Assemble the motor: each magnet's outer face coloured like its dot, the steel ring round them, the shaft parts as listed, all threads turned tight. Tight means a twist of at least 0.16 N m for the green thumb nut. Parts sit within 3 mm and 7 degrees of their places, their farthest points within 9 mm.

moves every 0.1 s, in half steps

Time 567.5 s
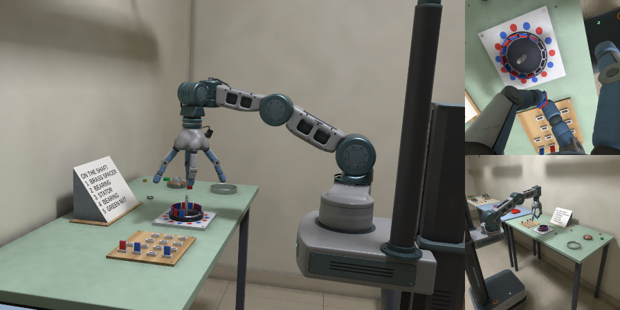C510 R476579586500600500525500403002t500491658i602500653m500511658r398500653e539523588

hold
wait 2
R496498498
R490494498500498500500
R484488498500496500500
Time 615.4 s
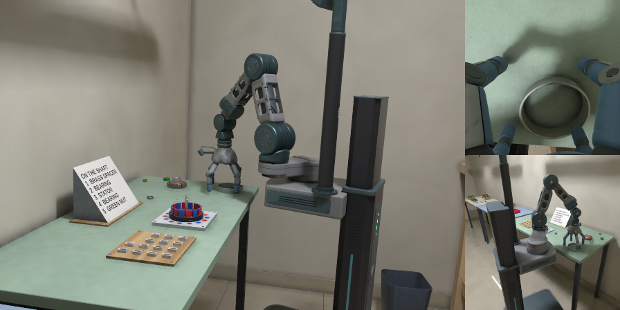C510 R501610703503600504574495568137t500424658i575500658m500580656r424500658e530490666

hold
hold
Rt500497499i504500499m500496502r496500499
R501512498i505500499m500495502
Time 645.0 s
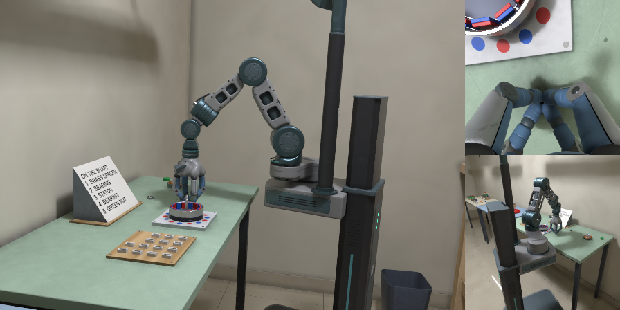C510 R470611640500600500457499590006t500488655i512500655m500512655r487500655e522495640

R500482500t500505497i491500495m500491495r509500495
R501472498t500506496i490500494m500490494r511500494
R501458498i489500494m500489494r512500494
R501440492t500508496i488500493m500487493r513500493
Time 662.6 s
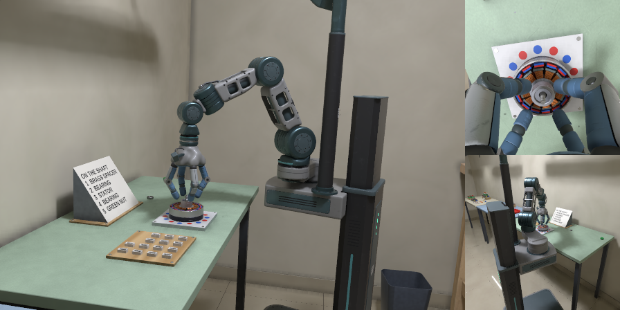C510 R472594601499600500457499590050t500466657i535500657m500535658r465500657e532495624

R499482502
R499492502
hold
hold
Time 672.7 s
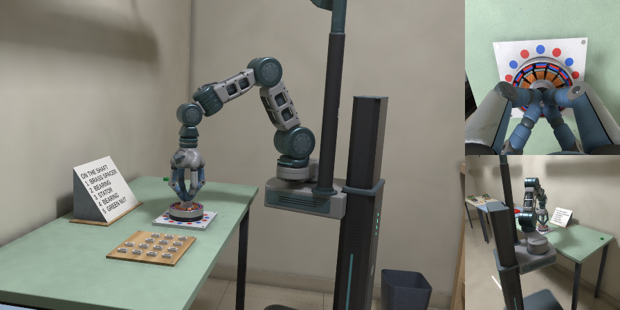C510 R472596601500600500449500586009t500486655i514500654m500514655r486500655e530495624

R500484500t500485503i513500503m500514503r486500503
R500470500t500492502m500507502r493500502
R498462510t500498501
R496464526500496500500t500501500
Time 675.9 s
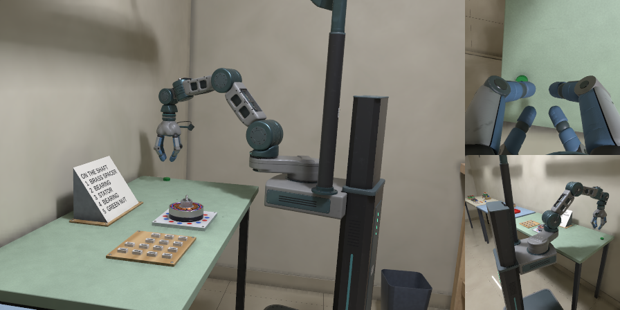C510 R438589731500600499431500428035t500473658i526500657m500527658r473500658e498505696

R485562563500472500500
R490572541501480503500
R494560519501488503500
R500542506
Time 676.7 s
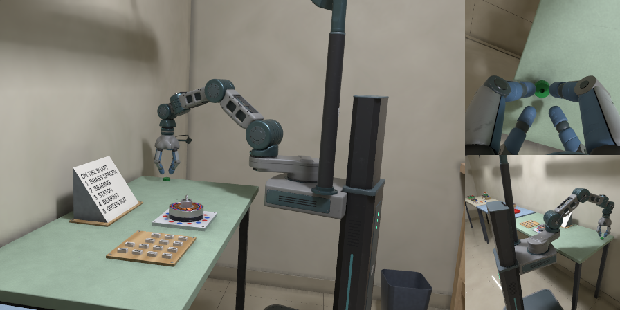C510 R436605741500600499444499417035t500473658i526500657m500527658r473500658e493514705

R502514501t500496500i505500500m500505500r495500500
R504526502
R504530502
R502528501
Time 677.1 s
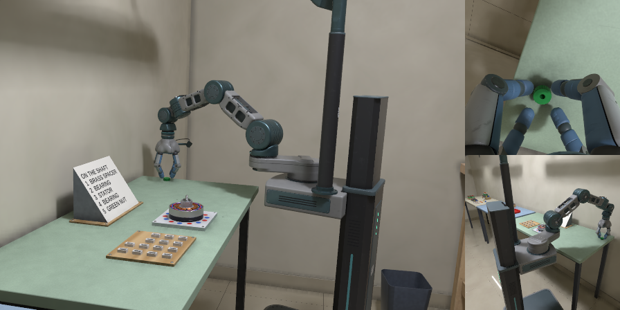C510 R436609741500600499444499417043t500469658i531500657m500531658r469500658e492515706

R502522501t500499500
R500518500
hold
hold
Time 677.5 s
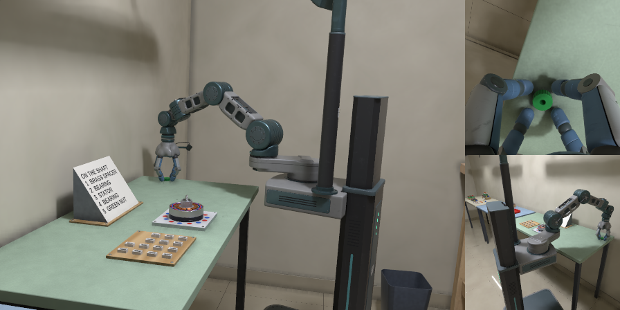C510 R436613741500600500444499417044t500469658i531500657m500532658r468500658e491517706

R500500500
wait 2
Rt500506500i495500500m500494500r506500500
hold
Rt500506500i495500500m500494500r506500500
Rt500506500i495500500m500494500r506500500
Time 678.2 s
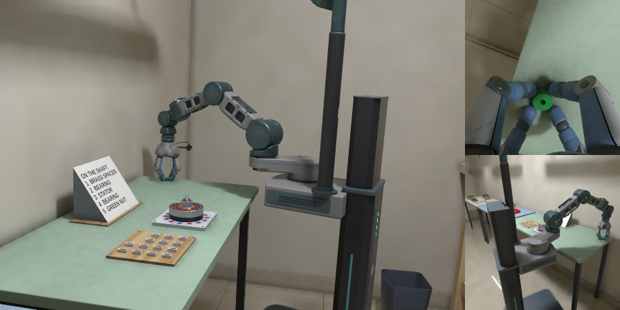C510 R437613742500600500444499417032t500475658i526500657m500526658r474500658e491517706

Rt500506500i495500500m500494500r506500500
Rt500506500i495500500m500494500r506500500
Rt500501499i495500500m500499499r501500499
Rt500505497i494500497m500491496r507500496
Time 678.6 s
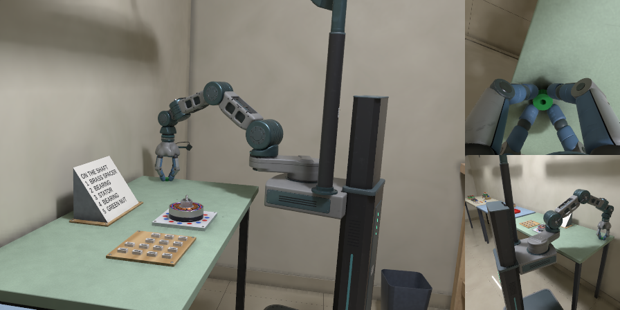C510 R437613741500600499444499417026t500478658i522500658m500523659r477500658e491517706

Rt500513493i483500491m500480490r519500490
Rt500519490i475500485m500472484r527500485
R500496500t500518491i476500486r526500486
R500486500t500517492m500473485
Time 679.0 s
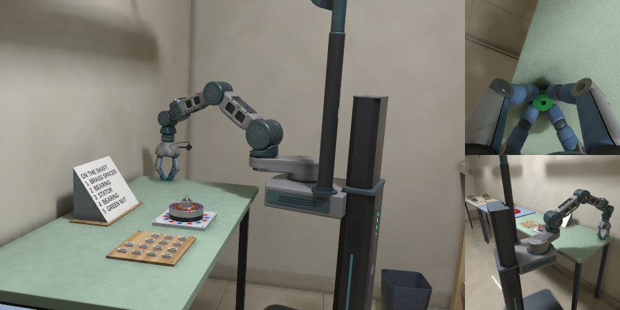C510 R437612741500600499444499417023t500480657i521500657m500522658r479500657e491517706

R500474500i477500487
R500462500
R502444494500494500500
R504422484500486500500
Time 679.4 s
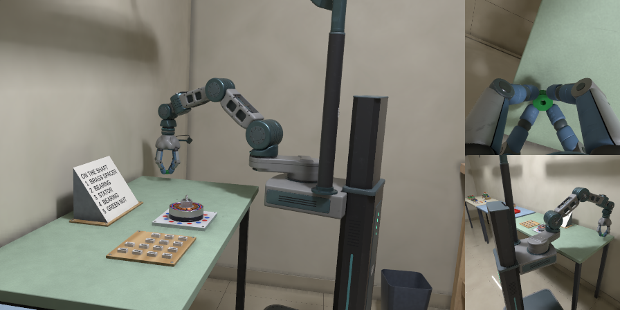C510 R437603741500600500446499416023t500480657i521500657m500522658r479500657e493513705

R508414469500478500500
R512422451500470500500t500518491i475500486m500472484r527500485
R514442434499464497500t500519490i473500484m500469482r529500483
R518460425499462497500e525468445
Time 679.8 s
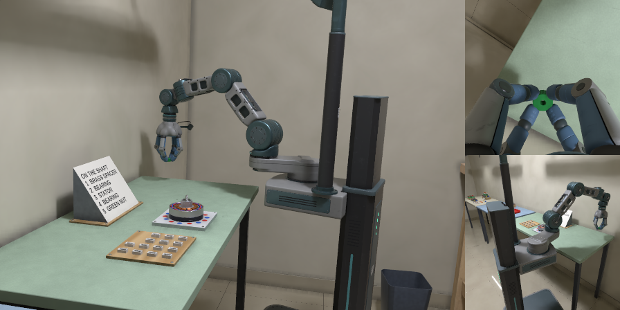C510 R439589732499600500463500407023t500480657i521500657m500521658r479500657e499504697

R519478421501462498500
R521490418500462500500
R520496415498462499500
R519500417498464499500
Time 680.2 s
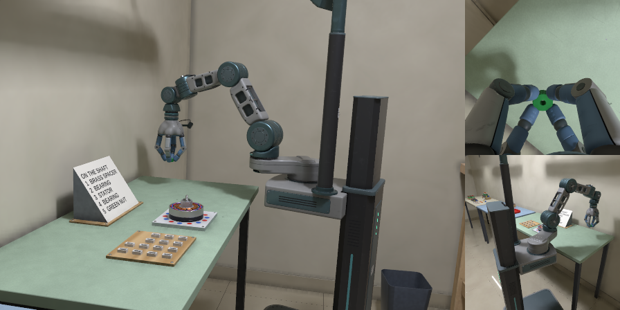C510 R444586713500600499493499400023t500480657i521500657m500521658r479500657e505498685

R520500415500464500500
R520500415500462500500
R521498416501462498500
R521500416501462498500
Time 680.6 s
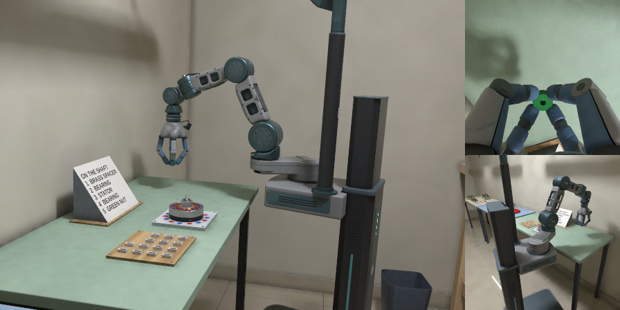C510 R448586697500600500517500401023t500480657i521500657m500521658r479500657e511493675

R520500415500462500500
R520500415498462499500
R521498418498464499500
R521500418500464500500e523492455
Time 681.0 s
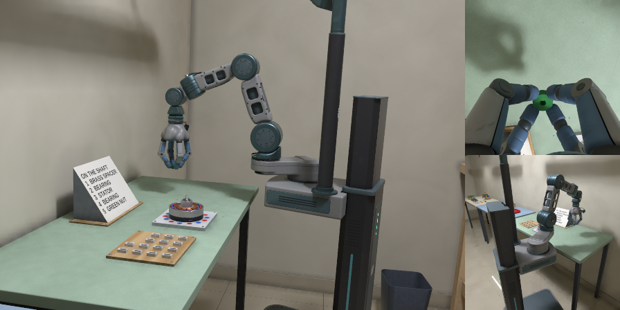C510 R452586679500600500543500410023t500480657i521500657m500521658r479500657e517491667

R520500415500462500500
R520500413501462498500
R521500418499464497500
R521498418498464499500
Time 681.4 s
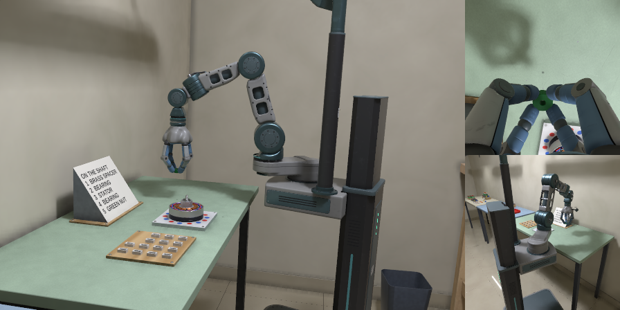C510 R457586660501600500568499427023t500480657i521500657m500521658r479500657e521489659

R521500416498462499500
R520500415500462500500
R520500415500462500500
R520500415500462500500
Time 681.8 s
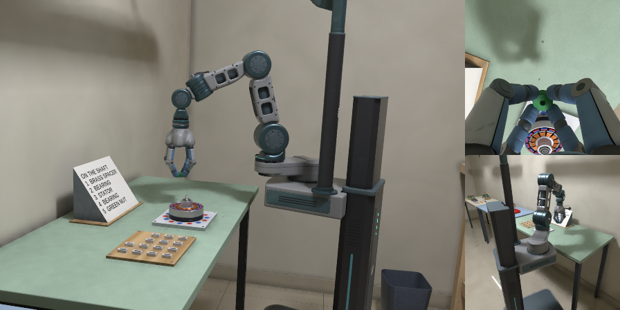C510 R461586644501600500584500446023t500480657i521500657m500521658r479500657e525489652

R521500418498464499500
R521500418498464499500
R520498415500462500500
R520498413500462500500e509504463
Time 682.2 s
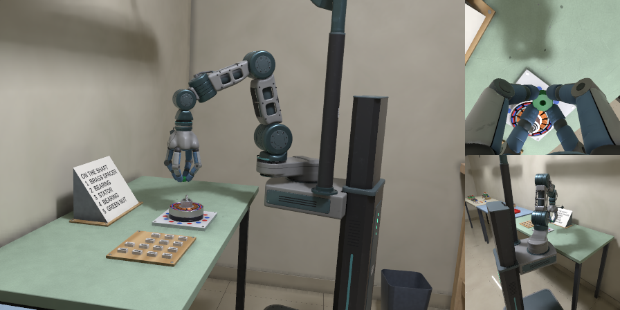C510 R466586624501600500597499474023t500480657i521500657m500521658r479500657e527489646

R521502411498464499500e506504459
R522504410497470501500
R520506413499476502500i472500483m499469481
R518508430500486500500
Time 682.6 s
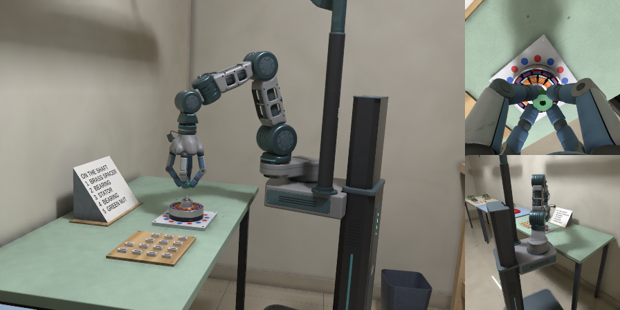C510 R471587606500600500600500494023t500480657i521500657m500521658r479500657e528490638

R513512453
R505518478
R500514494
R500508500
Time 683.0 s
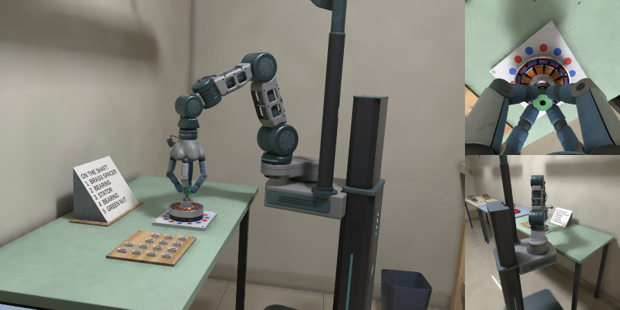C510 R472590601501600500600499495023t500480657i521500657m500521658r479500657e526491634

hold
hold
hold
R500504500
R500510500
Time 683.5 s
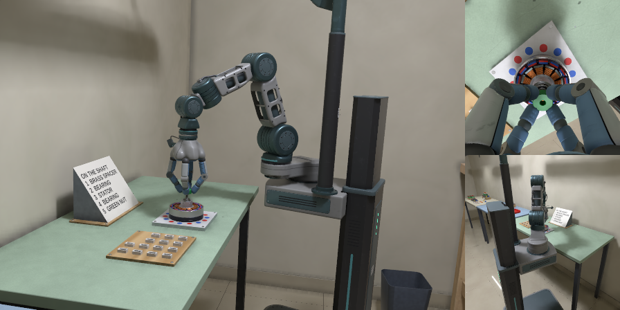C510 R472590601501600500600499495023t500480657i521500657m500521658r479500657e526491634

R500514500m499469481
R500516500m499469481
R501514503m499469481
R501512503m499469481
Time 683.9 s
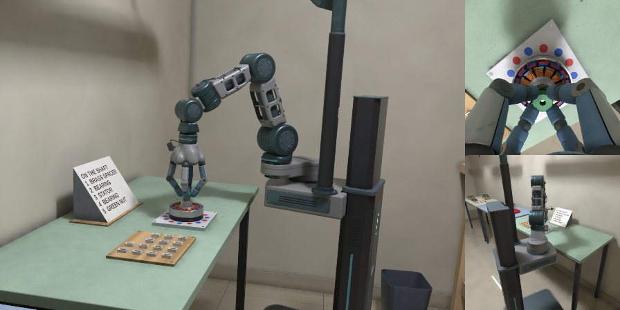C510 R472593601501600500600499495023t500480657i521500657m500521658r479500657e525492633

R500508500m499469481
Rm499469481
Rm499469481
Rm498469481
Rm498469481
R502504501500502500500m498469481
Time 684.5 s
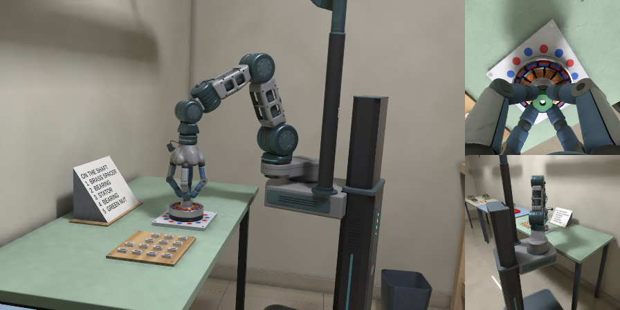C510 R472594601501600500600499495023t500480657i521500657m500521657r479500657e525492633

R502504501500508500500m498469481
R502504501500522500500m498469481
R502504501500540500500m498469481
R502504501500564500500m498469481
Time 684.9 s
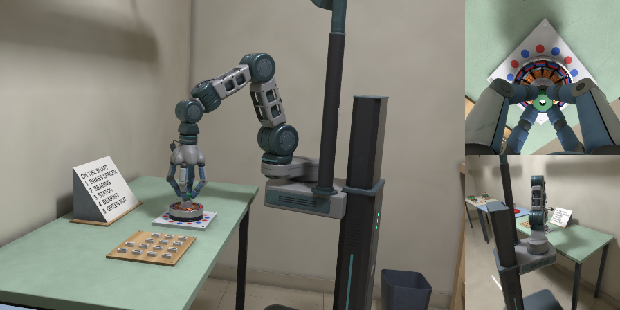C510 R472594601500600500599500484023t500480657i521500657m500521657r479500657e525492633

R500504500500590500500m498469481
R500504500501608498500m498469481
R500504500501614498500m498469481e509504482
R500504500500616500500m498469481
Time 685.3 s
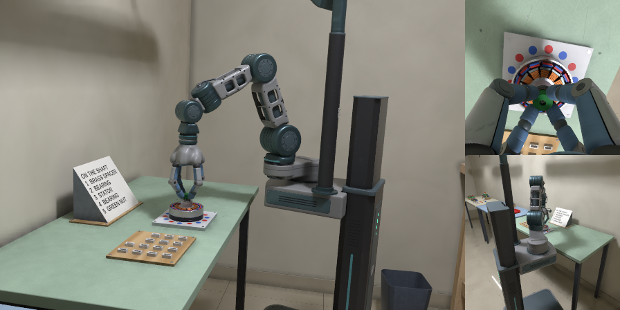C510 R472594601501600499561499421023t500480657i521500657m500521657r479500657e526492631

R500504500502616501500t500518491m498469481
R500504500501614498500m498469481
R500504500500614500500m498469481
R500504500500614500500m498469482
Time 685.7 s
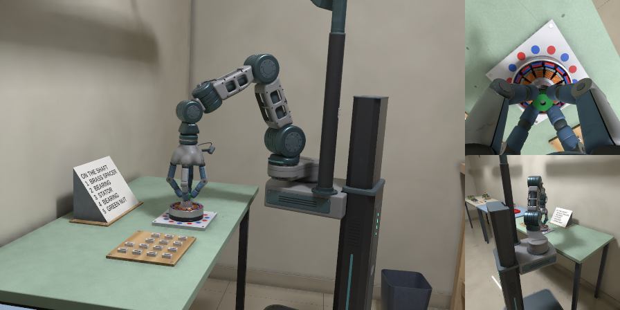C510 R472594601500600499484499401023t500480657i521500657m500521657r479500657e528493629

R500504500500614500500m498469482
R500504500501614498500m498469481
R500504500500614500500m498469481e508506486
R500504500500616500500m498469481
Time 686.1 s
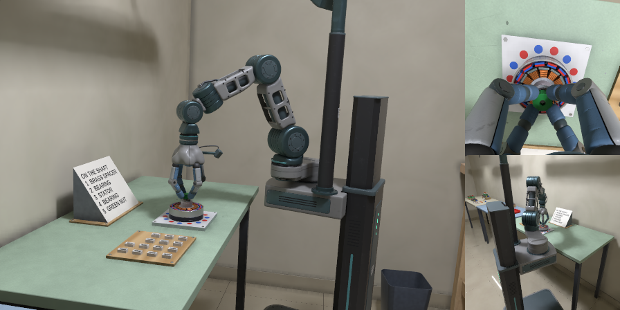C510 R472594601500600500423500436023t500480657i521500657m500521657r479500657e530493627

R500504500500616500500m498469482
R499504502500614500500m498469481
R499504502500614500500m498469481
R499504502500614500500m498469482
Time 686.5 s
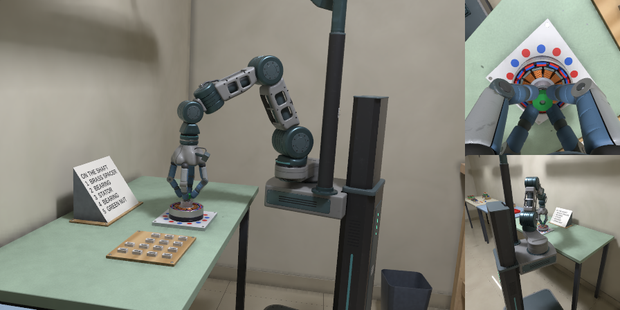C510 R472594601499600500402499522023t500480657i521500657m500521657r479500657e531494625

R499504502500616500500m498469482
R499504502500616500500m498469482e505510489
R499504502498614499500m498469482
R499504502500614500500m498469482
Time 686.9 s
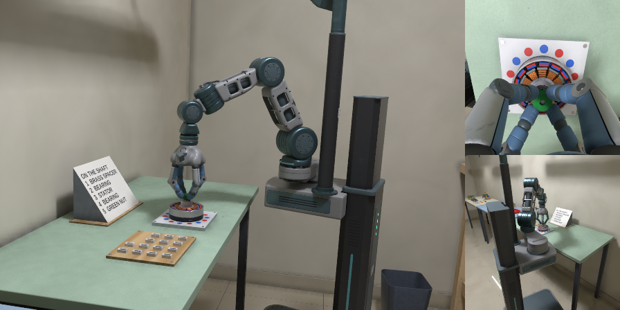C510 R472594601499600500449500586023t500480657i521500657m500521657r479500657e532495623

R499504502500614500500m498469481
R499504502500616500500m498469482
R499504502500616500500m498469481
R499504502500600500500m498469481
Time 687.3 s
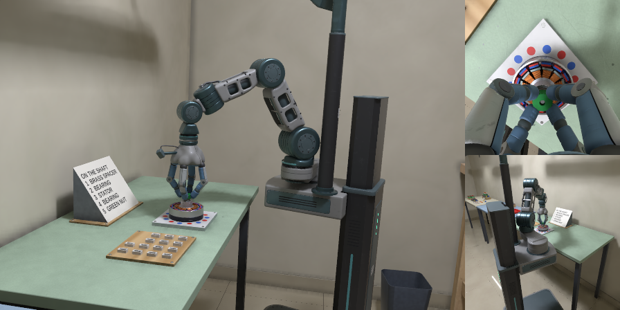C510 R472594601500600500529500596023t500480657i521500657m500521657r479500657e532496623

R501504503500576500500m498469481
R501504503500548500500m498469481
R501504503500522500500m498469482
Rm497469482
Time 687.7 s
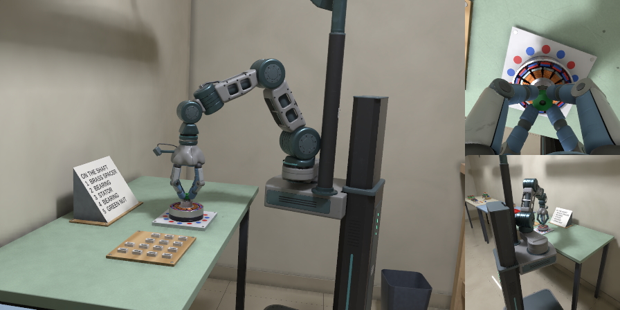C510 R472594601500600500562500579023t500480657i521500657m500521657r479500657e533497622

Rm497469482
Rm497469482
Rt500514494i478500488m498476487r522500489
R499504502500494500500t500505498i492500497m499492497r508500497
R499504502500486500500t500499500i501500500m500501500r499500500
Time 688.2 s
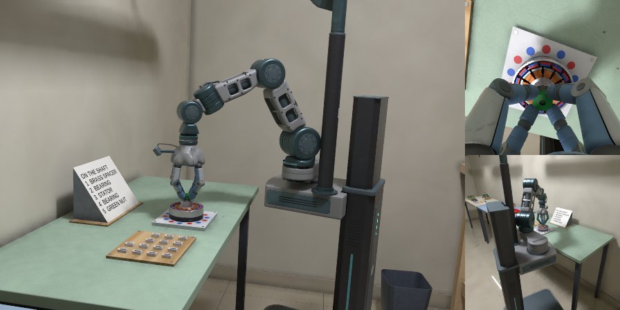C510 R472594601500600500561500579024t500479657i521500657m500522658r479500657e533496622

R502504501500470500500t500497500i503500500m500503500r497500500
R502504501500450500500t500495500i505500500m500505500r495500500
R500502500500420500500t500494500i506500500m500506500r495500500
R499498502500400500500t500496500i505500500m500504500
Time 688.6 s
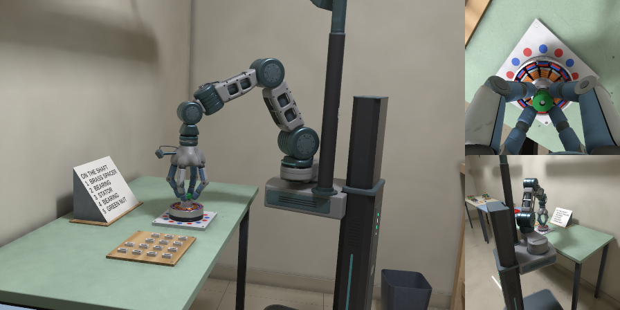C510 R472595601500600500519500598036t500473657i527500657m500527658r473500658e532496623

R500498500500390500500i502500500
R500498500500388500500
R500498500500386500500e499498502
R500498500500386500500
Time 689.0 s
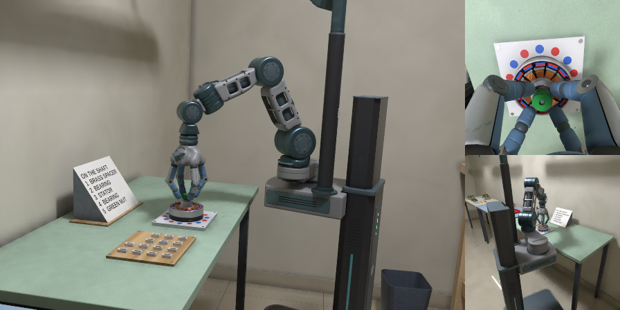C510 R472594601500600500442500582038t500472657i528500657m500528658r472500658e532495624

R502500501500388500500
R499500502500388500500
R499500502500388500500
R500500500500388500500
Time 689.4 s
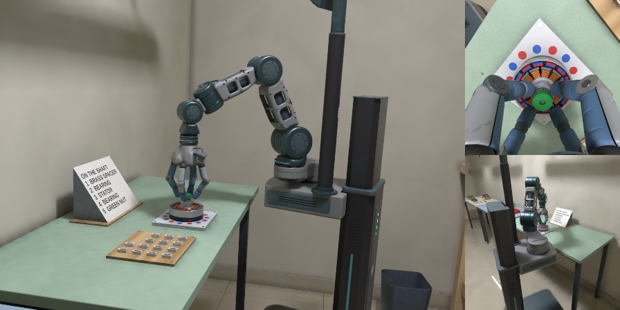C510 R472594601499600500403500524038t500472657i528500657m500528658r472500658e531494626

R500500500500386500500
R500500500500386500500e496498505
R500500500500388500500
R501500498500388500500
